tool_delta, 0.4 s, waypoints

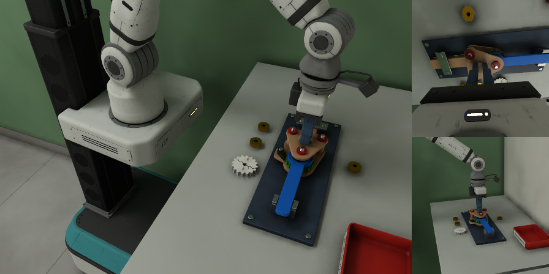R 202 489 572, 0 100 0, -40 0 -92, 11. Base. Camera 562, -1 65 76, 100 1 0

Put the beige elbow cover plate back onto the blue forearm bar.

R500500501500500500512 B500500500
